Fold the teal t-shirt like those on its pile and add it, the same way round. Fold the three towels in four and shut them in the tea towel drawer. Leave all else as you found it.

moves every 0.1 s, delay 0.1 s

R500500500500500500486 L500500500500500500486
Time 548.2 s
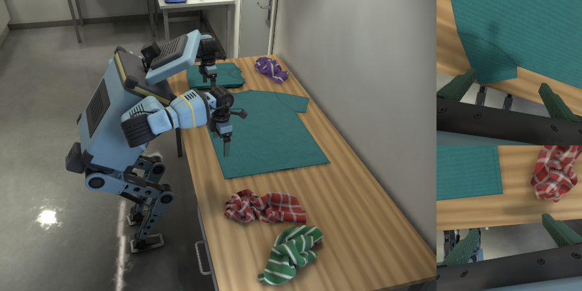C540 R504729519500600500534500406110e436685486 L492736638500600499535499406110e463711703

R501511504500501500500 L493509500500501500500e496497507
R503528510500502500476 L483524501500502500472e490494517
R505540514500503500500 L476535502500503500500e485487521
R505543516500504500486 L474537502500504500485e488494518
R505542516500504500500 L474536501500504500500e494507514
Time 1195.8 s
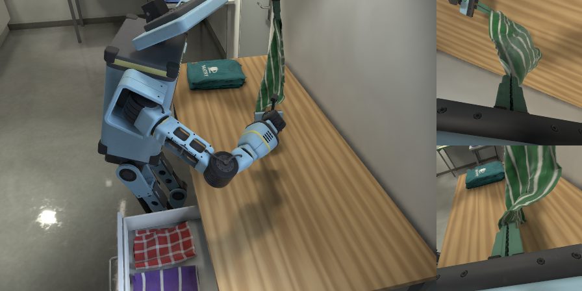C540 R551724567497546589600497505002e504705459 L565645622514596477472526592002e492619668

R500500500
hold
hold
R500500500
hold
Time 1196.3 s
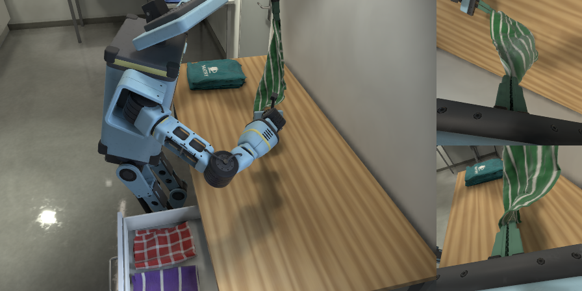C540 R551723566496548588600497505002e504703458 L564645622514596476470527591002e492620669

hold
hold
hold
hold
hold
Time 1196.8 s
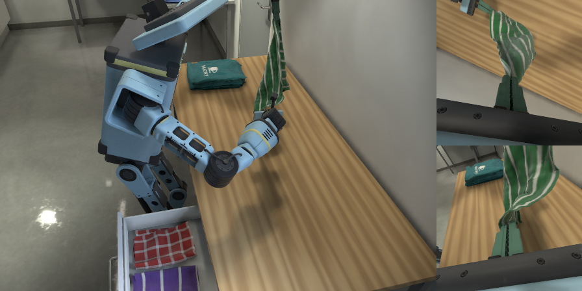C540 R551723566496548588600497505002e504703458 L564645622514596476470527591002e492620669

hold
hold
hold
hold
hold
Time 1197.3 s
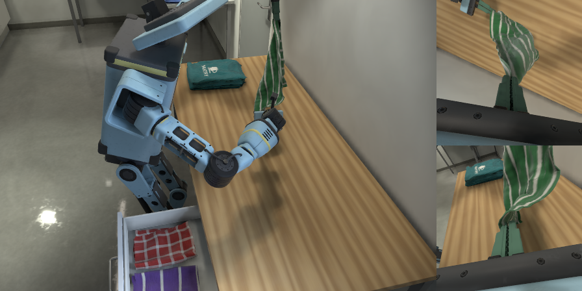C540 R551723566496548588600497505002e504703458 L564645622514596476470527591002e492620669

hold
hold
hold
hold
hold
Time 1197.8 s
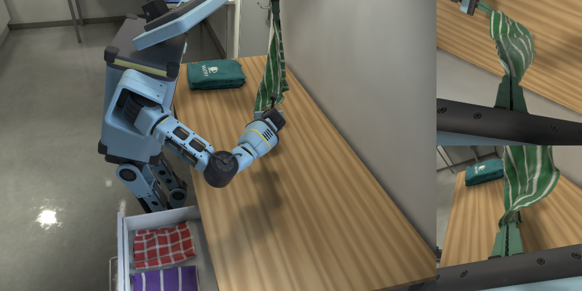C540 R551723566496548588600497505002e504703458 L564645622514596476470527591002e492620669

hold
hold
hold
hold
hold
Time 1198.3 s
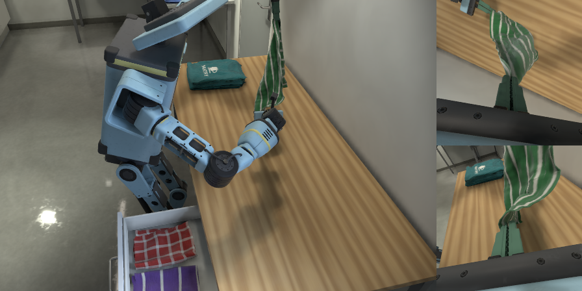C540 R551723566496548588600497505002e504703458 L564645622514596476470527591002e492620669

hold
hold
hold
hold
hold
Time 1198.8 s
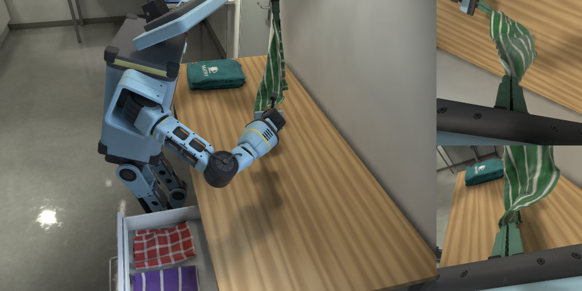C540 R551723566496548588600497505002e504703458 L564645622514596476470527591002e492620669

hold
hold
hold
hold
R498493490497502500500 L498502501495494500500
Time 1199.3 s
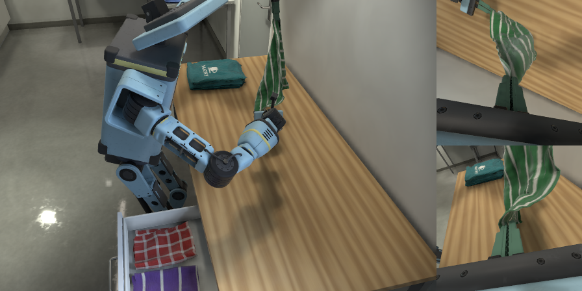C540 R551723566496548588600497505002e504703458 L564645622514596476470527591002e492620669

R496485480494503499500 L495504501491489501500e494511517
R495482476492503498500 L493504501489488502500e494515520
R494483476492502499500 L493505500489488503500e493514518
R495483476492502499500 L494506500489488503500
R495484476491502498500 L494508499489488504500
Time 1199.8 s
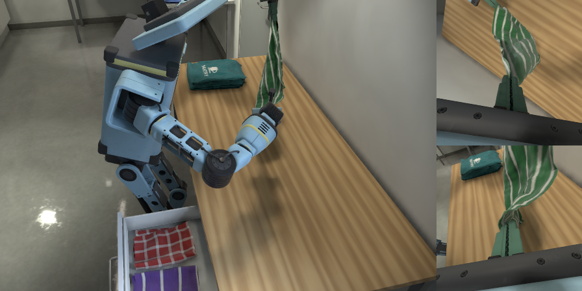C540 R549716557501557582600496502002e502695450 L562647623516592465455539580002e489625677

R496482477491502497500 L492506499489489505500
R495483478491503498500 L491508499490490506500
R495484478491503498500 L492509498490491507500
R495483478491503498500 L492510497489491508500
R495482478490503498500 L491510497489491509500
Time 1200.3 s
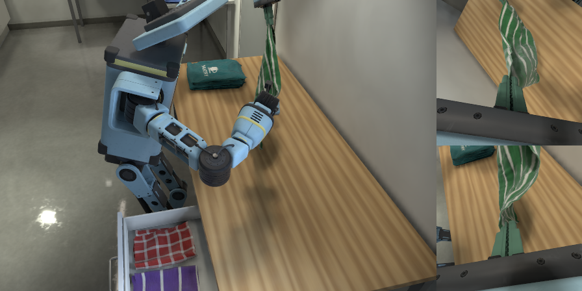C540 R545708544507569572600493498002e499685443 L557651622516586451436547561002e485631684

R495483478490503498500e495478491 L491510498489492509500
R495483478491503498500e494478491 L491510498490492508500
R495483478491503498500 L491510497490492508500
R495482478490503497500 L491510497489492509500
R495482478490503497500 L491510497489491509500
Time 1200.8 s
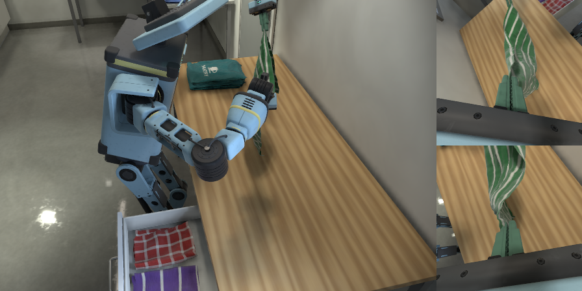C540 R542698532513581558599489494002e496674437 L553657621511577437420544540002e481637690

R495483479490502498500 L491510497489492509500
R495483480491502498500 L491510497490493509500
R495483481491502498500 L491511497490494510500
R495483481490502499500 L490512497490495511500
R495483482490502499500 L490513497490496512500
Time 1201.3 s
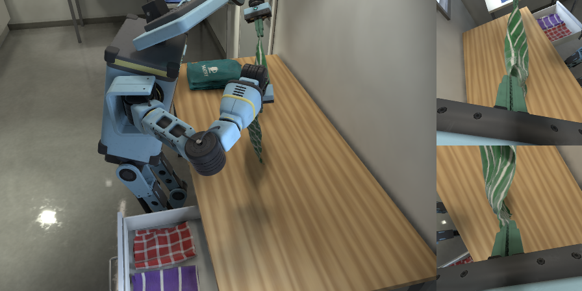C540 R539689521519589542598483492002e493666435 L548662619508566425408535520002e477645696

R495483484490501499500 L490513496490497512500
R495484484490501499500 L490513496490497512500
R495484484490501499500 L490512497490497512500
R495485485491501499500 L491511497491497511500
R496487487492501499500 L492509497492497510500
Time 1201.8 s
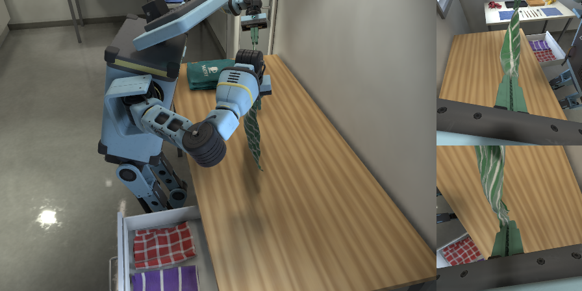C540 R536680512520595524598481493002e492658436 L542669617500552415402515509002e474652699

R497490489494501499500 L494508498493498508500
R497491491495501500500e498490501 L495507498495498507500
R498493493496501500500e498491501 L496505499496498505500
R499495496497500499500 L497503499497499503500
R499498498498500499500
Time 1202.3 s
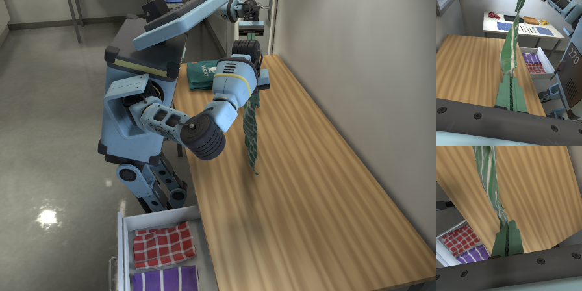C540 R534674507521597513598479494002e491653436 L539673616497542409400502504002e471657701

L500501500500500501500
hold
hold
hold
hold
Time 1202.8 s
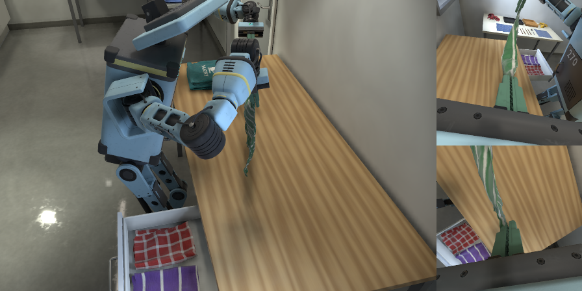C540 R534674506522597511598479494002e491652436 L538674616497541409400500504002e471657701

hold
hold
hold
hold
hold
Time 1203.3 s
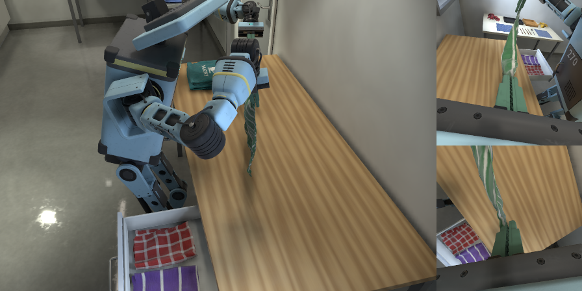C540 R534674506522597511598479494002e491652436 L538674616497541409400500504002e471657701

hold
hold
hold
hold
hold
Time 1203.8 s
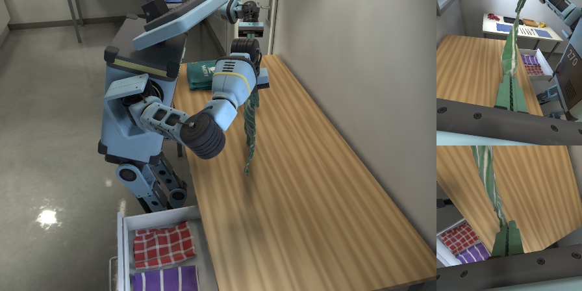C540 R534674506522597511598479494002e491652436 L538674616497541409400500504002e471657701

hold
hold
hold
hold
hold
R498501500 L498501500
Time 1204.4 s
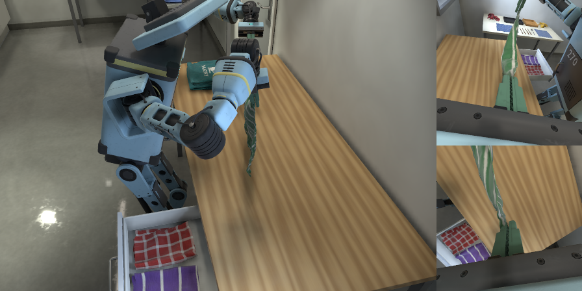C540 R534674506522597511598479494002e491652436 L538674616497541409400500504002e471657701

R495503500499500501500 L495503500
R491505499 L491505501
R488506499498500501500 L488506501
R485508499497500502500 L485508501
R482510499497500502500 L483510501
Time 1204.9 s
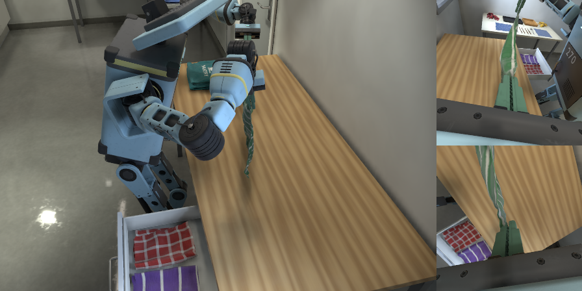C540 R529676506520597509598480495002e491653436 L534676616497541409400500504002e468659703

R480512499496501502500 L480512502
R477513498496501503500 L477513502
R477514499496500503500 L477515502
R479516499496500503500 L480516501499501500500
R484518499497500504500 L484519501
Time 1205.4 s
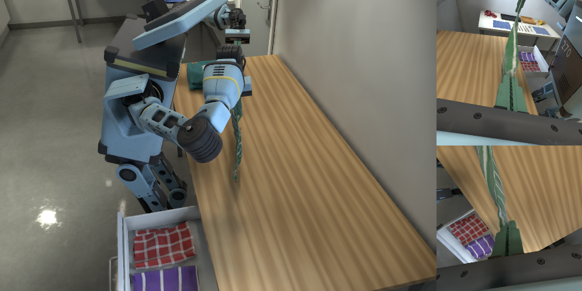C540 R518683506516599502599484496002e489654434 L523683618497541409400500504002e459666706

R489521499498500505500 L489521501
R495523499499500505500e500507499 L495523501501500501500
R501523500500500504500 L501524500
R507523500500500503500 L508523500501499501500
R513522500500500503500 L513522500501499501500
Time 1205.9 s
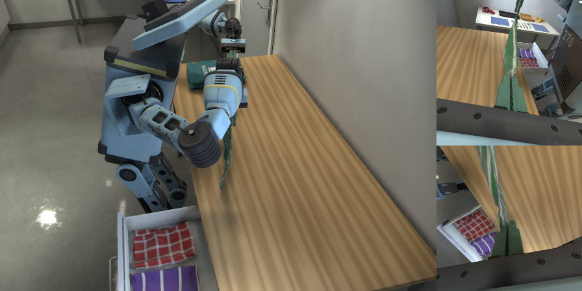C540 R515695505508600500600492496002e490658434 L519695618496541409400500504002e454670707

R517520500 L517520500502499502500
R519519499500500501500 L519519500502499502500
R520518499500500501500 L520518500502498502500
R521518500 L521518500
R521518500500500501500 L522518500501499502500
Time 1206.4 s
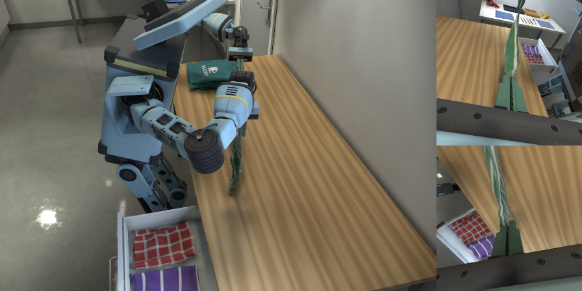C540 R524706505504600500600496496002e492664435 L529706618497543410400497502002e463667705

R521518500 L521518500501499502500
R521518500500501501500 L521518500502499502500
R520518500500500501500 L521518500502499501500
R520518499500500501500 L522517500501499501500
R521518499500500501500e507505507 L522517500501498502500
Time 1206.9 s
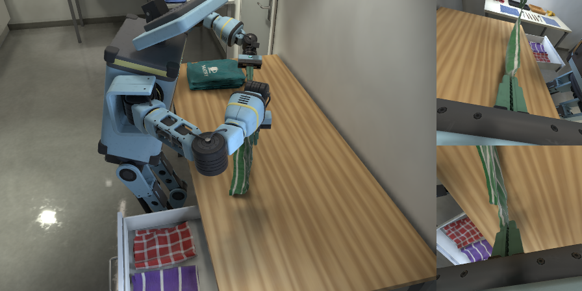C540 R535715505502600500600498496002e496669438 L540715617496545411400494501002e476666701

R521518500500500501500e507504508 L521518500502498502500
R521517500500500501500 L521518500
R520518500 L521518500501499501500
R520520499 L520520500502499502500
R520519500 L520519500
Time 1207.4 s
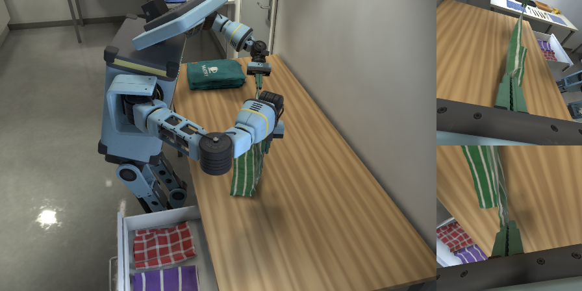C540 R547725504500600500600500496002e500673442 L552726617496547412400491499002e488667695

R520519500 L520518500501499501500
R519520500 L520519500501499501500
R519520500 L520520500502499501500
R519520499 L519520500502499501500
R519520499 L519520500502499501500
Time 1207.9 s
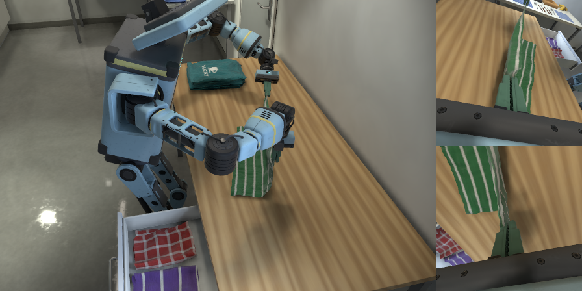C540 R557736504500600500600500496002e504678447 L562736616496550413401489498002e498672687

R518520500 L519520500
R518520500 L518521500502500500500
R516519500 L516519500
R514517500 L514516500
R512514500e505503509 L512513500501499500500
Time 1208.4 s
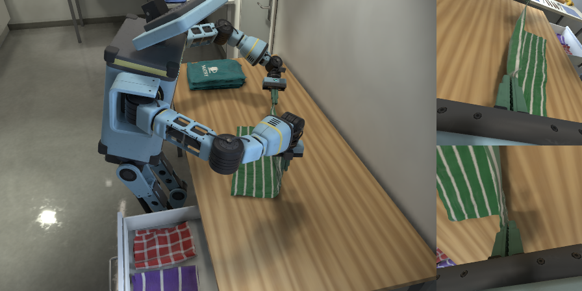C540 R567747503500600500600500496002e508683454 L571747616496552414401488497002e507679677

R509511500 L510511500
R507508500 L507509500501500500500
R505505500 L505506500
R502503500
hold
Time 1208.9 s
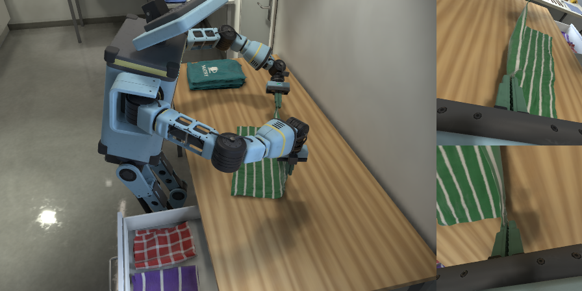C540 R571751503500600500600500496002e510685458 L576751616496553415401488497002e511684671

L500500500
hold
hold
hold
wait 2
R499500499 L499501500500501499500
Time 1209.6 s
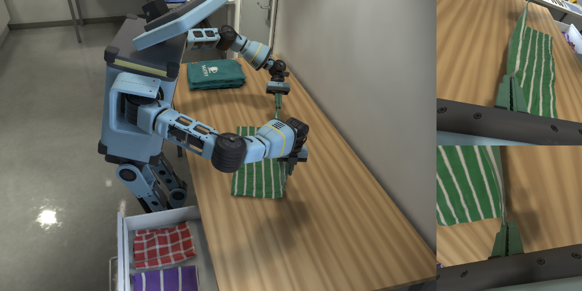C540 R571752503500600500600500496002e510685458 L576752616497553415401488497002e511684671

R497501499 L498501499501502497500
R494502499500501500500 L496502498501503496500
R491502500 L496502498500505494500
R490503499500502499500 L494503498500506493500
R488503498 L493503497501507491500
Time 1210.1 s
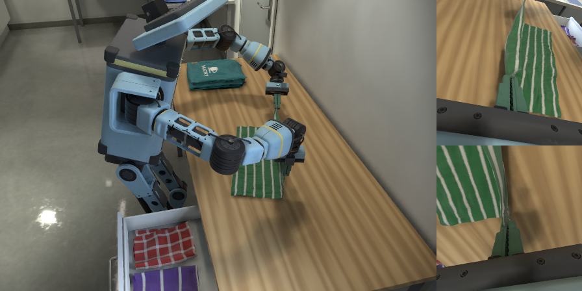C540 R568752503501600500600499495002e508685456 L574752615495553415400496503002e510684672

R486504498500502499500 L492504497501508490500
R484504498500502498500 L491504497501510488500
R484505499500502498500 L490505496501510488500
R484505499500502498500 L491505497501510487500e498498503
R484506500500502498500 L490506498501510487500
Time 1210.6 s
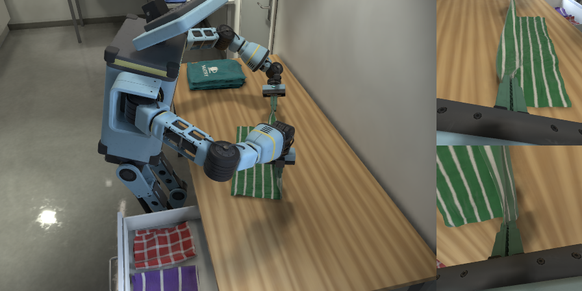C540 R560755502504600500600496491002e504686450 L569755613493555417403516519002e508685674

R484506500500501497500 L489506499501510487500
R484507500499500497500 L488508500500509487500
R485507500499500496500 L488507500500509487500
R486507501500500496500 L488507501500509487500
R486507501500500496500e493500492 L488508501500509487500
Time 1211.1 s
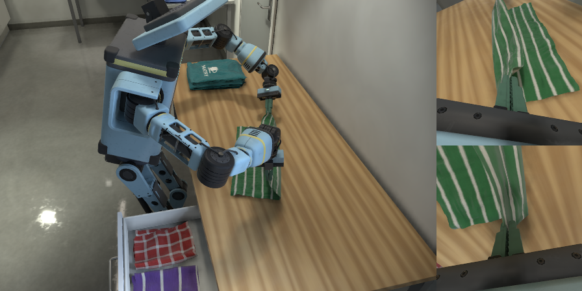C540 R552758502510599498599489490002e500688445 L563758613492557418415539536002e506685677

R486508501500500496500 L488508501500509487500
R487508501500500496500 L488508501500509487500
R486509501500500496500 L487509501501509487500
R487509501500501496500 L488509501501510487500
R487509501500501496500 L488509501500510487500
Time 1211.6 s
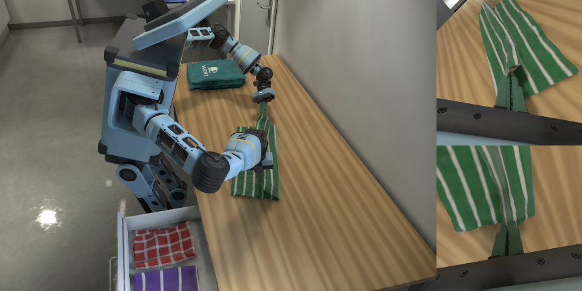C540 R544763503518598498598482490002e496690441 L557763614492559420434558549002e501687682

R486509501500500496500 L487510501500509487500
R486509502500500496500 L487509501501509487500
R486509501500500496500 L487509500501510487500
R485510501499500496500 L487510501501510488500
R485510501499500496500 L487511501501509488500
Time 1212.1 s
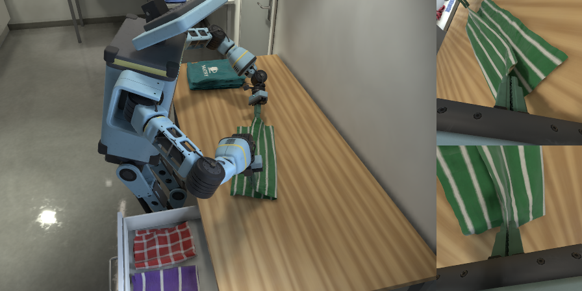C540 R537768504525597498596475490002e492693439 L550768615492561421460571558002e497689685

R484510501500500496500 L486510501501510487500
R485509501500500496500 L486510501501510488500
R486509501500500497500 L487509501501508490500
R487508501500500498500 L488508501501507491500
R489507501500500498500 L490507501501506492500
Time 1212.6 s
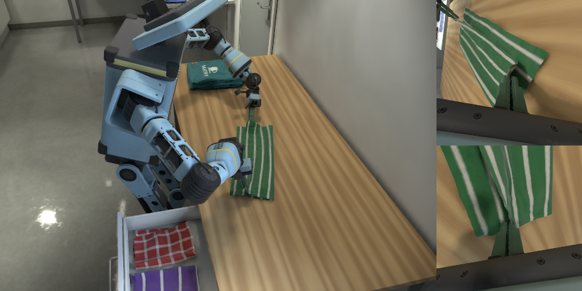C540 R529773505531595497594468490002e488697437 L543773615492563423486576564002e493691688

R491505501e499502500 L492505500500505494500
R493504500500500499500 L494504500500504496500
R496503500 L496503501500503497500
R498502500 L498501500
hold
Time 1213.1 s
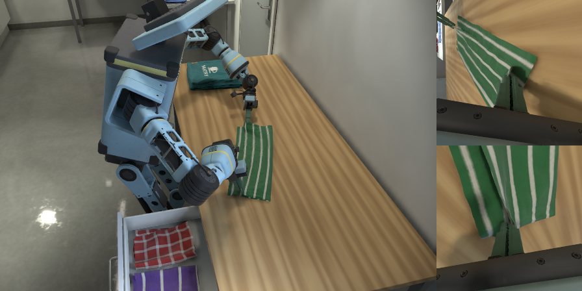C540 R525775505533594497594467490002e487699437 L539775616492564424498576564002e491692689

L500500500
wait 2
R499499500500500499500 L499500500
R498499500 L498499500500500499500
R497499500500500498500 L497499500
R496498500 L497498500500501499500
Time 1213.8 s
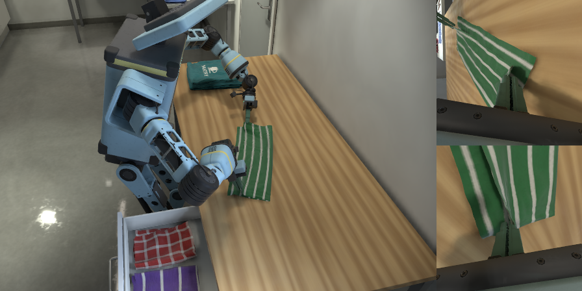C540 R525775505534594497593466490002e487699437 L539775616493564424498577564002e490692689

R495498500499500498500 L496498501500502499500
R495498500499500497500 L495498501500502498500
R494498500500500496500 L494498500
R492498500500500496500 L493498500500501498500
R492499500500500496500 L494499501500501498500e498495503
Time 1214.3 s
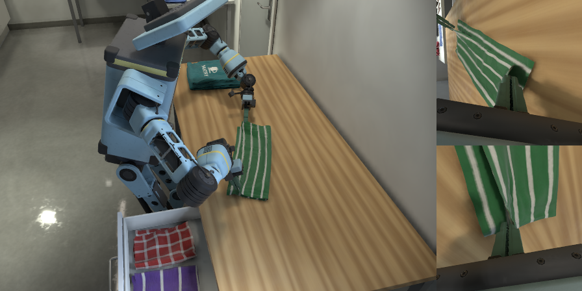C540 R522774505538592496592461490002e485700436 L536774616492564424501577564002e488691691

R493500500500500496500 L494501501500502498500
R493501500499500496500 L495502500
R493503501499500496500 L494503500500501499500
R493504501500500497500 L495504500500501499500
R494505500500500497500 L496505500500501499500
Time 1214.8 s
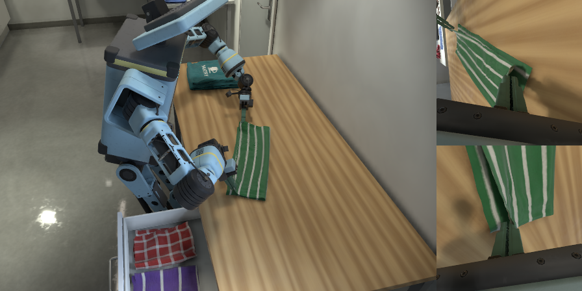C540 R518774506545589495589455491002e483703436 L533774616493564424505577564002e487690692

R495506500500500497500 L498506500500501499500
R497506501500500497500 L499506500
R498505500 L500504500
R498504500500500499500 L500504500
R499503500500500499500 L500503500
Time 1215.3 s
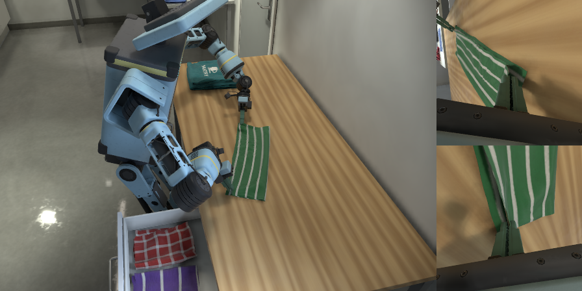C540 R516777506549587495587451491002e482705436 L532777616492564424507577564002e487692692

R499502500 L500502500
L500501500
hold
hold
R500500500500500499510 L500499499500500500510
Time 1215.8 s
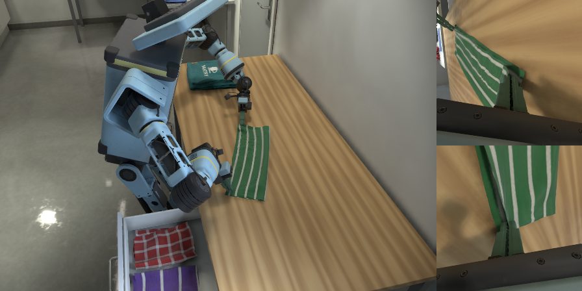C540 R515778506550587495586450491002e481706436 L532778616492564424507577564002e487692691

R500500500500500499520 L500497498500500500520
L499496497
L499497497
L500498498
L500499500
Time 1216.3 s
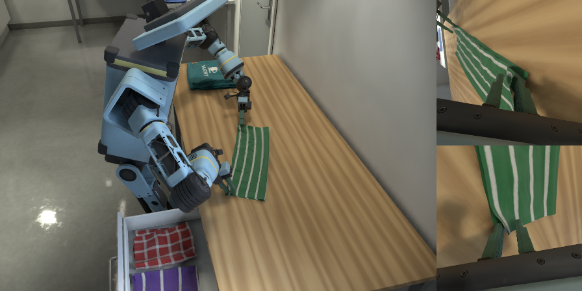C540 R515778506550586495586449491022e481706436 L532777615492564424507577564022e487692692

R498496500 L500497504
R495491500 L500493508
R493487500500500500503 L501490511500500500503
R491485501500500500503e502494498 L501489513
R490482501 L501486516
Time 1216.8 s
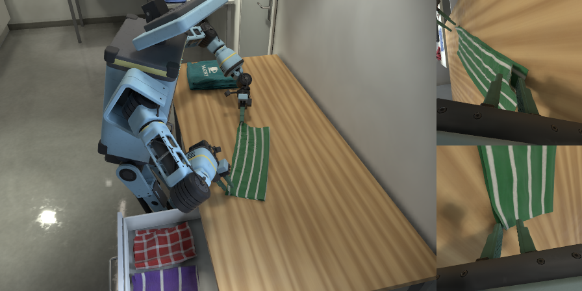C540 R513774506550586495586449491025e480705435 L532774619492564424507576564025e486690693

R490481501 L501485517
R493487500 L501490511
L500497504
R500500500
hold
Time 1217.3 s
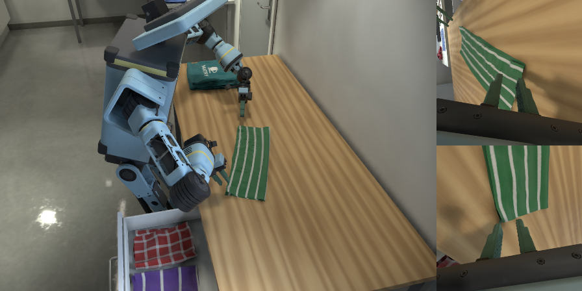C540 R509768506550586495586449491025e481703434 L532769624492564424507576564025e482687696

hold
R501498498500500501500 L500500502502499500500
R503495495501500502500 L501500504504499500500
R505492492501500503500 L501499506506499500500
R506491490501501505500 L501499508508498501503
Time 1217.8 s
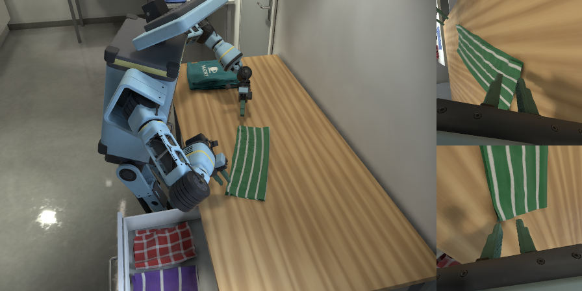C540 R510766505549587495587451491025e480702433 L533769626493567426506574567025e482686696

R508488487502501506500 L502498512510496501500
R510485484503501506500 L503497514512496501503
R512482481503501507500 L502498516514496501500
R513480479503501509503 L502498517515495502500
R513479479503501509500 L502497519516495502500
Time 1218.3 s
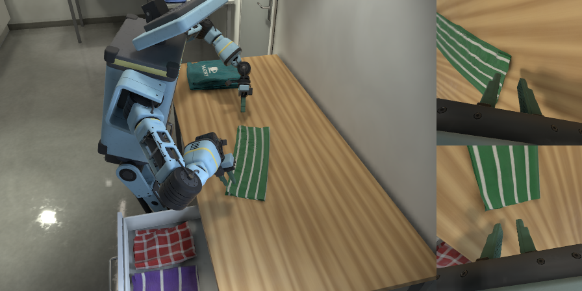C540 R515758497538592499592462487025e475691426 L534768633497582442500558582031e481680698

R513479479503502509500 L502496520517495501505
R513479478504502509500 L502496519517495501500e504486499
R513478478504502509500 L503496519517495502500
R513478479504501509500 L503495520517495502500
R513479479503501509500 L502496520516495502504
